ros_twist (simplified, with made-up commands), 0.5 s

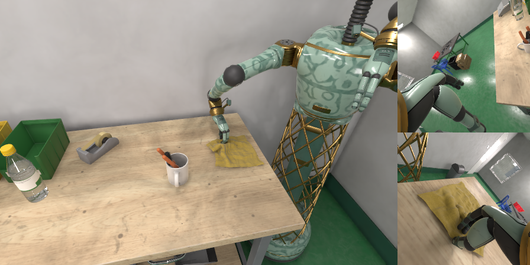R 236 -327 832, 0 0 -100, 61 79 0, 16, tips 13 23 105, 18 51 105, 3 51 105. L 325 73 1216, 0 0 -100, -100 0 0, 81, tips 13 10 103, 18 -89 104, 3 -89 105. Camera 963 16 1495, -66 -43 -62, -55 84 1

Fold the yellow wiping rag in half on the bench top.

right_twist: {linear: {x: 0.006, y: 0.009, z: 0.001}, angular: {x: 0.00, y: 0.00, z: 0.00}}
right_gripper: {position: 0.000}
right_thumb: {thumb_x: 0.000, thumb_y: 0.010, thumb_z: 0.001}
right_index: {index_x: 0.000, index_y: -0.015, index_z: 0.000}
right_middle: {middle_x: 0.000, middle_y: -0.015, middle_z: 0.000}
left_twist: {linear: {x: 0.000, y: 0.000, z: 0.000}, angular: {x: 0.00, y: 0.00, z: 0.00}}
left_gripper: {position: 0.081}
left_thumb: {thumb_x: 0.000, thumb_y: 0.000, thumb_z: 0.000}
left_index: {index_x: 0.000, index_y: 0.000, index_z: 0.000}
left_middle: {middle_x: 0.000, middle_y: 0.000, middle_z: 0.000}
